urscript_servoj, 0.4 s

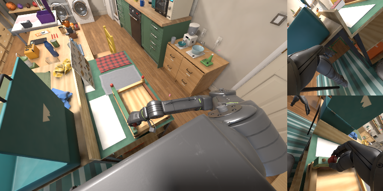R joints 23 54 -67 134 30 -51 16, 308 -78 1021, 1 3 -100, 51 86 3, 16, tips 12 25 104, 20 54 105, 5 53 105, -8 36 47, -18 35 43. L joints -64 54 -13 117 -49 -29 97, 140 320 885, 0 0 -100, -100 0 0, 81, tips 13 10 103, 18 -89 104, 3 -90 105, -11 -90 102, -24 -88 86. Torso joints 937. Base. Camera 114 -33 1602, 50 -26 -83, -47 -88 0
servoj([0.3945, 0.9468, -1.1699, 2.3312, 0.5320, -0.8919, 0.2771]) # right
rq_move(205) # right
set_thumb([0.012, 0.025, 0.104]) # right
set_index([0.020, 0.054, 0.105]) # right
set_middle([0.005, 0.053, 0.105]) # right
set_ring([-0.008, 0.036, 0.047]) # right
set_little([-0.018, 0.035, 0.043]) # right
servoj([-1.1096, 0.9409, -0.2349, 2.0363, -0.8624, -0.5125, 1.6993]) # left
rq_move(0) # left
set_thumb([0.013, 0.010, 0.103]) # left
set_index([0.018, -0.089, 0.104]) # left
set_middle([0.003, -0.090, 0.105]) # left
set_ring([-0.011, -0.090, 0.102]) # left
set_little([-0.024, -0.088, 0.086]) # left
set_torso([0.937])
set_base([0.000, 0.000, 0.0000])

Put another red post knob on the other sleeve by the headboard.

servoj([0.3595, 0.9092, -1.1871, 2.3153, 0.4685, -0.8956, 0.2933]) # right
rq_move(252) # right
set_thumb([0.014, 0.037, 0.101]) # right
set_index([0.019, 0.046, 0.103]) # right
set_middle([0.005, 0.048, 0.103]) # right
set_base([0.000, 0.000, -0.0001])
